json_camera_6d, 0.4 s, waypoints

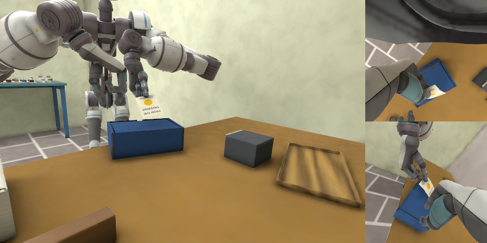R -232 -70 661, -4 97 23, 91 -6 42, 11, tips 21 36 153, 23 81 155, 9 54 93. L -139 -94 769, 36 62 -70, 21 -78 -58, 0, tips 22 -50 152, 25 -66 154, 9 -56 78. Base. Camera 276, 4 -97 -24
{"right": {"position": [-0.232, -0.070, 0.661], "rotation": [-0.419, -0.226, 0.879, 0.907, -0.058, 0.418], "gripper": 0.011, "thumb": [0.021, 0.036, 0.153], "index": [0.023, 0.081, 0.155], "middle": [0.009, 0.054, 0.093]}, "left": {"position": [-0.139, -0.094, 0.769], "rotation": [0.907, -0.064, 0.417, 0.213, -0.785, -0.583], "gripper": 0.000, "thumb": [0.022, -0.050, 0.152], "index": [0.025, -0.066, 0.154], "middle": [0.009, -0.056, 0.078]}, "base": [0.000, 0.000, 0.000]}

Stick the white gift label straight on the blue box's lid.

{"right": {"position": [-0.229, -0.070, 0.661], "rotation": [-0.409, -0.228, 0.884, 0.912, -0.063, 0.406], "gripper": 0.010, "thumb": [0.021, 0.036, 0.153], "index": [0.023, 0.081, 0.155], "middle": [0.009, 0.054, 0.093]}, "left": {"position": [-0.150, -0.076, 0.755], "rotation": [0.908, -0.062, 0.414, 0.211, -0.785, -0.582], "gripper": 0.001, "thumb": [0.025, -0.060, 0.149], "index": [0.026, -0.060, 0.152], "middle": [0.009, -0.055, 0.079]}, "base": [0.000, 0.000, 0.000]}
